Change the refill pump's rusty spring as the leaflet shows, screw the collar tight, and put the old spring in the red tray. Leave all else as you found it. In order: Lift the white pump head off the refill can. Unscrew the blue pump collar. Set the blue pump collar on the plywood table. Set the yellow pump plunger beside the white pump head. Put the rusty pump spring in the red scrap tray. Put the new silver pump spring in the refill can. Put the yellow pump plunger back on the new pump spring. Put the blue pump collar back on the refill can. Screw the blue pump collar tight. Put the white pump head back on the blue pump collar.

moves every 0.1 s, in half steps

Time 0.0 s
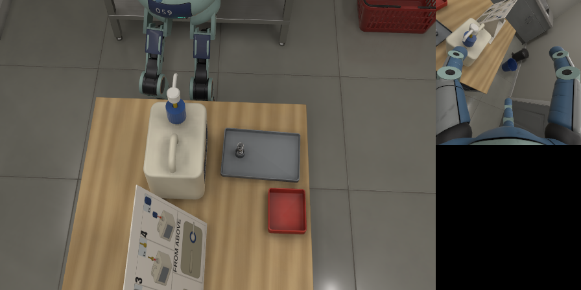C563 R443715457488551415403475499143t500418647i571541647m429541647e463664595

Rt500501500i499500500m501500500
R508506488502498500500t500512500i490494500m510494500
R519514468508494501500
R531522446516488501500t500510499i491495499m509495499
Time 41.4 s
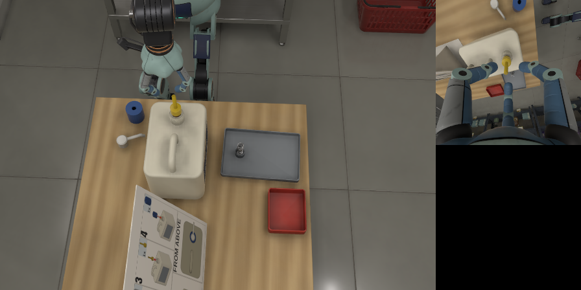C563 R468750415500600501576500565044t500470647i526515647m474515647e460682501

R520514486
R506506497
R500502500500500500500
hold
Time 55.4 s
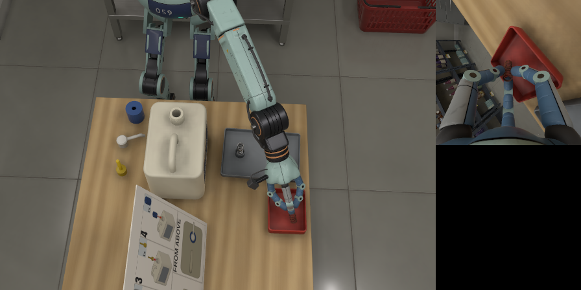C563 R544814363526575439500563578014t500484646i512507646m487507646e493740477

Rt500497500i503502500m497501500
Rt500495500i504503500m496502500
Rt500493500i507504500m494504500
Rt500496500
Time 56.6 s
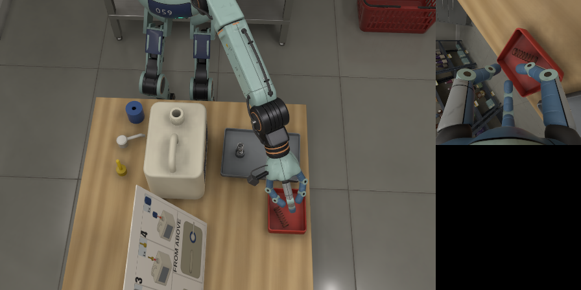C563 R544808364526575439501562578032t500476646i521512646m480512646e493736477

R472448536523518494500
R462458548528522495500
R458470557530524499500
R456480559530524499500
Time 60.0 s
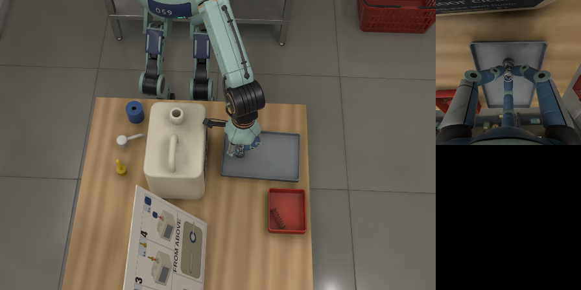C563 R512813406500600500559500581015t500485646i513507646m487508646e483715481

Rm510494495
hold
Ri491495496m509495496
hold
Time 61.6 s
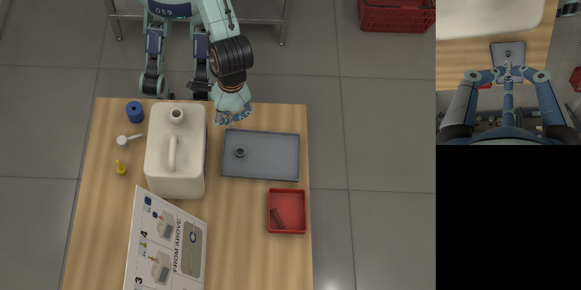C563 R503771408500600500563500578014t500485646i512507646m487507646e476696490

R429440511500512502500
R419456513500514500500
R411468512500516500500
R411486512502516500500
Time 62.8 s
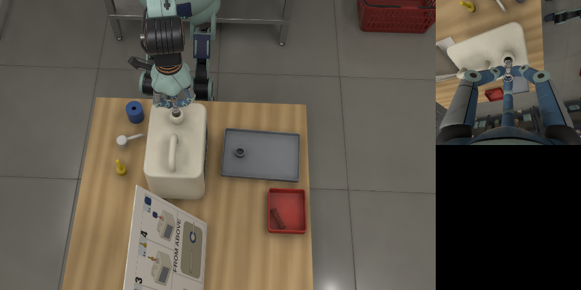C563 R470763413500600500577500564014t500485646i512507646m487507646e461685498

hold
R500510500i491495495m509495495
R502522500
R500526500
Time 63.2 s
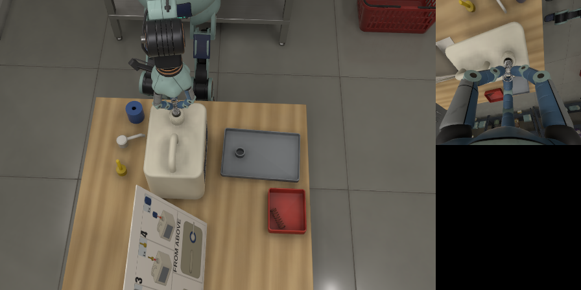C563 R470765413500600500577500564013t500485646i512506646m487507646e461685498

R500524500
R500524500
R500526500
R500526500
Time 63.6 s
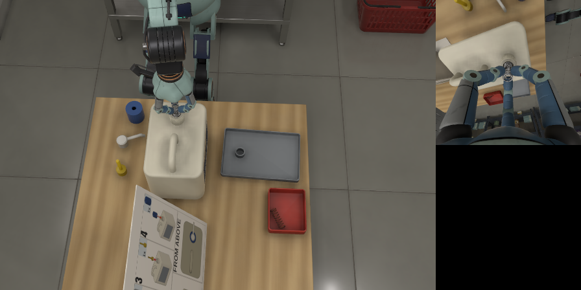C563 R470771413500600500577500564013t500485646i512506646m487507646e461686497

R500524500
R500514500
hold
hold
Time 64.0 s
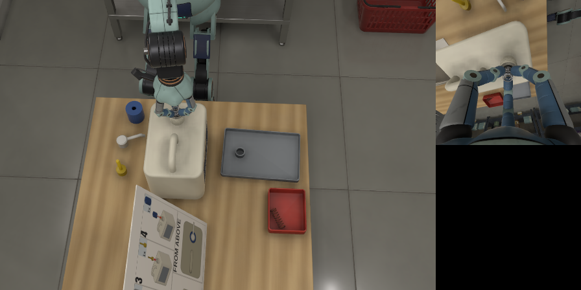C563 R470774413500600500577500564013t500485646i512506646m487507646e462687496

Rt500504499i495498498m504497498
Rt500501500i499500500m501500500
Rt500498500i502501500m498501500
Rt500496500i503502500m496502500
Rt500494500i506503500m495503500
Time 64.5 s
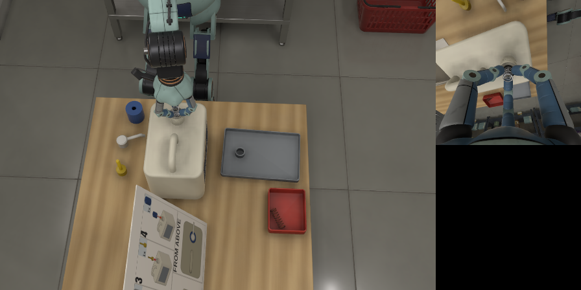C563 R470774413500600500577500564017t500483646i514507646m486508646e462687496

Rt500495500i505504500m495503500
hold
hold
hold
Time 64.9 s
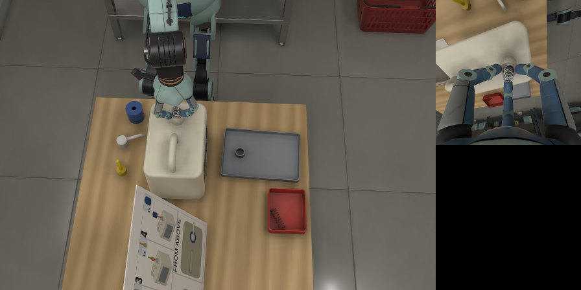C563 R470774413500600500577500564029t500478646i519511646m480511646e462687496

Rm500500501
R500488500t500492501i507504501m494504501
R500468500t500492500
R487456494500504500500t500494500i506503500
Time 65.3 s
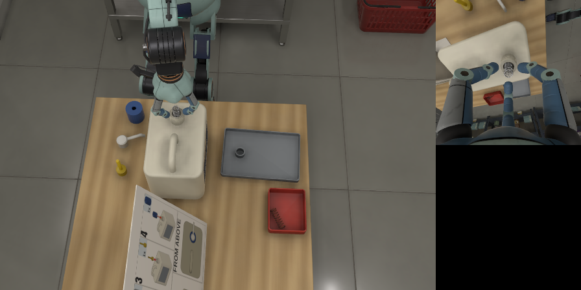C563 R470769413500600500577500564041t500471647i524514647m476514647e461686497

R464456482500510500500
R442474470500514500500
R426508465500516500500
R422534462500518500500
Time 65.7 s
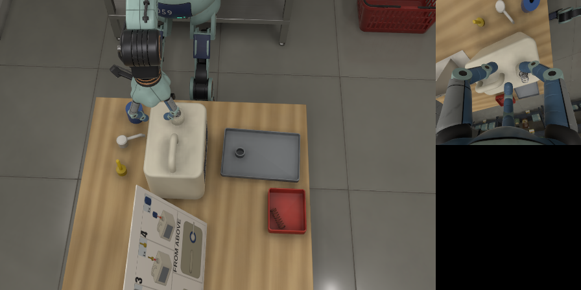C563 R457767406500600500584500555044t500470647i526515646m474515647e457690493

R426548463500518500500
R428556464498516500500
R433560468498516500500
R435564469500514500500
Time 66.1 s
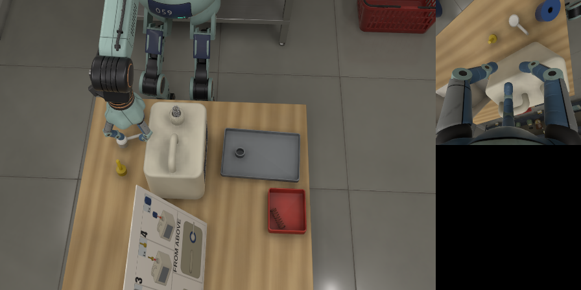C563 R441779399500600500590499544044t500470647i526515646m474515647e450700485

R440570470500514500500
R449572475498512502500
R458574479498510502500
R468568483498508500500
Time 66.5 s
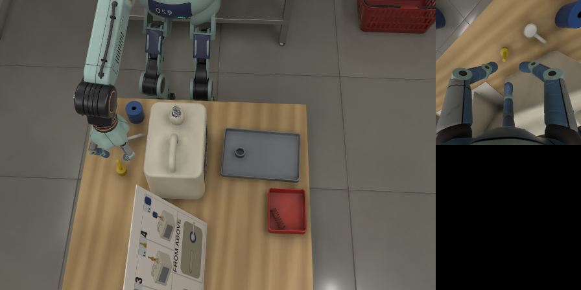C563 R431793394500600501593500537044t500470647i526515646m474515647e444714478

R482554491
R493534495498502500500
R498514498
hold
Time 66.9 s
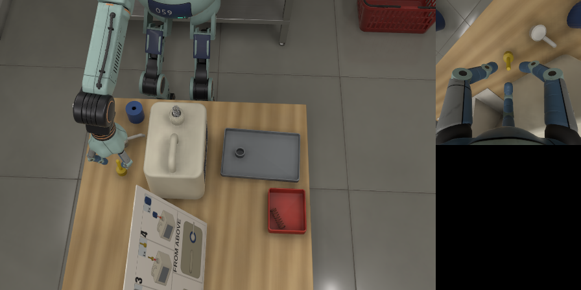C563 R429802393500600500594500535044t500470647i526515646m474515647e443719476

hold
hold
hold
R500516500t500502500i498499500m503498499
R500536500t500506498i493496498m508495497
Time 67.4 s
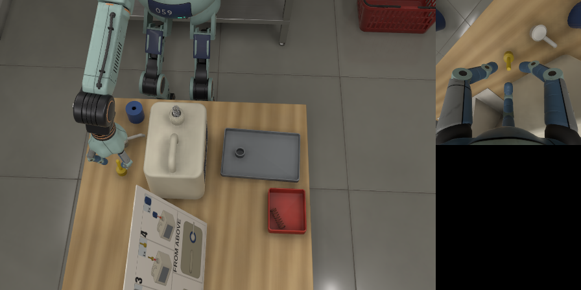C563 R429803393500600500594500535043t500471647i526515646m475515647e443719476

R500548500t500502499i498499499m503498499
R502552500t500500501i500500501m499501501
R502556500t500498501
R500556500t500502501i498499501m500500501
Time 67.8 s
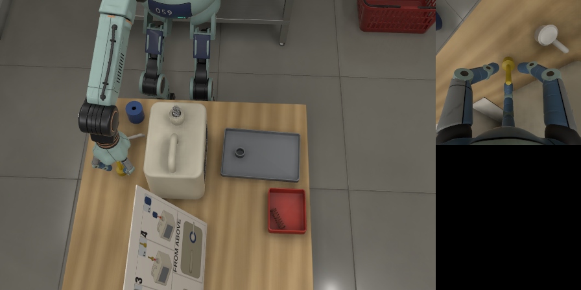C563 R429814393500600500594500535039t500472647i524514647m477513646e443724475

R500548500t500503499i496498499m505497499
R500534498500500500500t500503500i498499500m502499500
R500518500t500503499i496498498m504497498
R500506500t500499500i501500500m499500500
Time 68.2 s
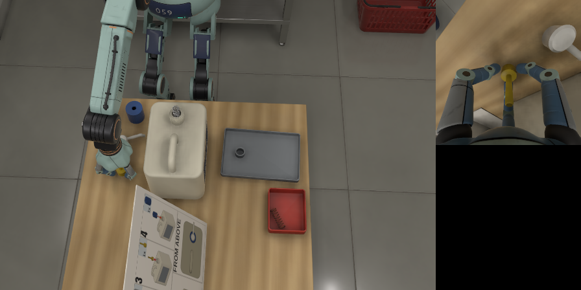C563 R429822393500600500594500535032t500476646i521512646m480512646e442729473

Rt500500501i500500501
Rt500503501i498499501m502499501
hold
Rt500501499i499499499m501500500
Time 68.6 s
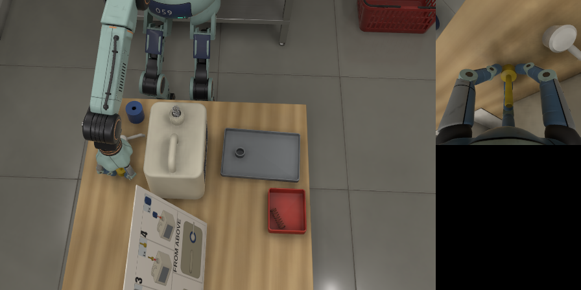C563 R429822393500600500594500535028t500478647i519511647m482511647e442729473

Rt500505498i494497498m505497498
Rt500508497i490494496m509495496
Rt500510497i488493495m511494495
Rt500508497
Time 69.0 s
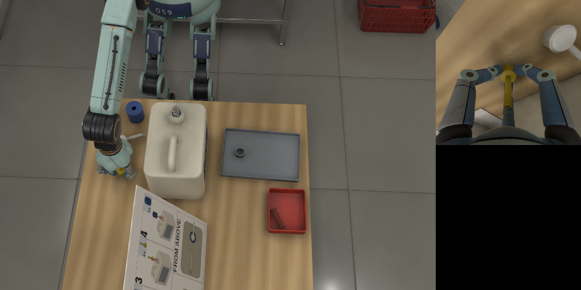C563 R429822393500600500594500535023t500481646i517510646m483510646e442729473

hold
hold
R500478500
R500454502
R503428504500498500500
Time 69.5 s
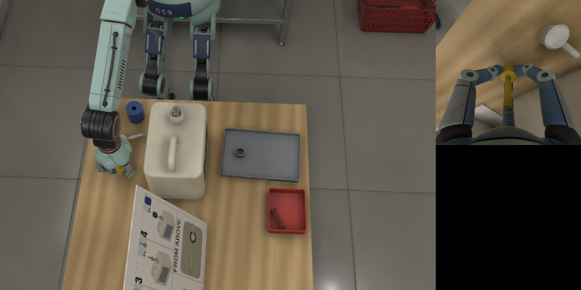C563 R429817393500600500594500535023t500481646i517510646m483510646e443726474

R507414503500496500500
R513404504500496500500
R518402509502494500500
R525404514502492500500
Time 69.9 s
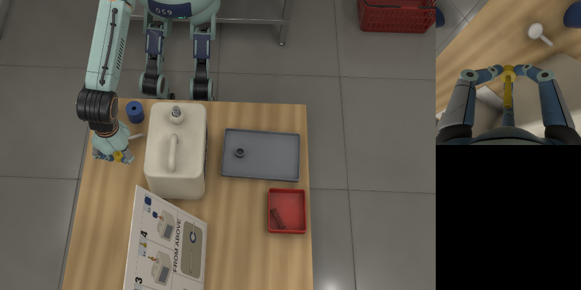C563 R431797394500600500592500538023t500481646i517510646m483510646e444715478

R532410517500492500500
R542412521500490500500
R549418524502488500500
R558426528502488500500
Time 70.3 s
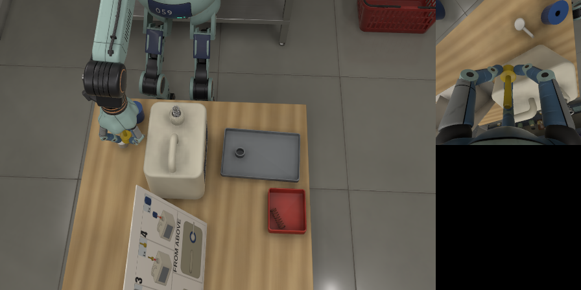C563 R440778398500600499589500545023t500481646i517510646m483510646e449702484

R567434532502486500500
R576444537500484500500
R578458538500484500500
R580472538502482500500
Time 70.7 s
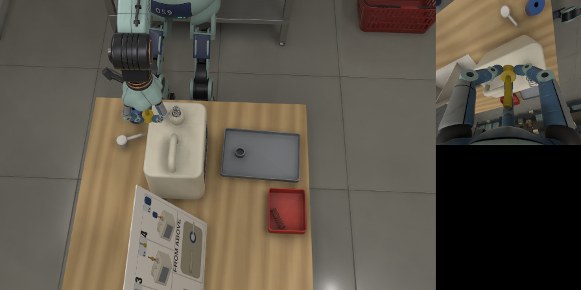C563 R456765406500600499584501555023t500481646i517510646m483510646e456690493

R578484537502482500500
R560498530502486500500
R540508521502490498500
R520508511
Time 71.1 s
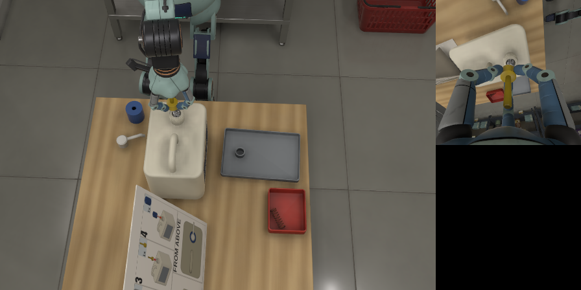C563 R469764412499600500578500563023t500481646i517510646m483510646e461685497

hold
R500500500500500500500
hold
Ri490495496m509493496
hold
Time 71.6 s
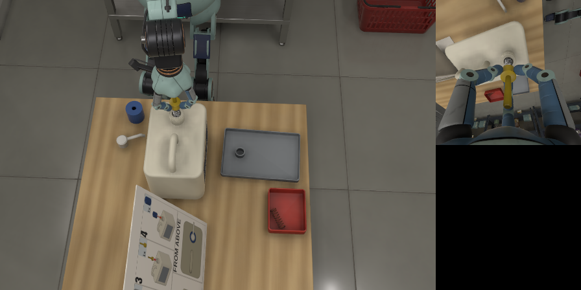C563 R470765413500600500577500564023t500481646i517510646m483510646e461685498

hold
R498508500
R496518501
R496522501
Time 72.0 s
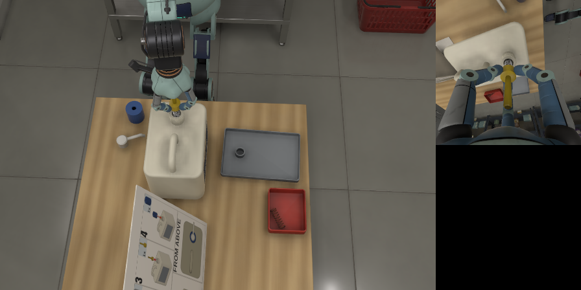C563 R470767413500600500577500564023t500481646i516510646m482509646e461685497

R498520500i491494496m510495495
R500520500
R500518500
R500512500
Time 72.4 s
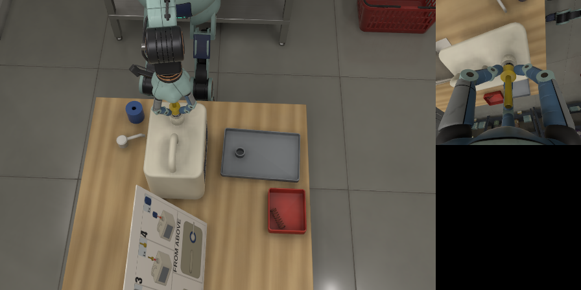C563 R470771413500600500577500564023t500481646i516510646m483510646e461686497

hold
hold
hold
Rt500504499i495497498m505497498
Rt500501500i499500500m501500500
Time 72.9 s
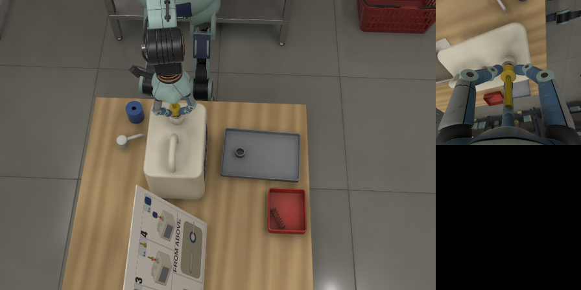C563 R470771413500600500577500564024t500480646i517510646m483510646e461686497

Rt500498500i502501500m498501500
Rt500496500i504502500m496502500
Rt500493500i506503500m494503500
hold
